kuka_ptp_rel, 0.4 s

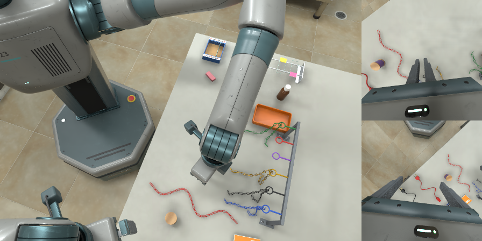R joints 103 4 -87 72 -79 98 -111, 640 63 177, 0 0 -100, 0 100 0, 128. L joints -47 132 33 110 110 -62 73, 556 370 58, 0 1 -100, -51 86 0, 15. Torso joints 509. Camera 678 240 797, -38 13 -92, 35 94 -1

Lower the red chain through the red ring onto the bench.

R: PTP_REL {A1 0.02, A2 -0.08, A3 -0.01, A4 -0.06, A5 0.00, A6 0.02, A7 0.02}
L: PTP_REL {A1 -2.63, A2 8.44, A3 4.63, A4 4.65, A5 0.33, A6 3.75, A7 11.67}
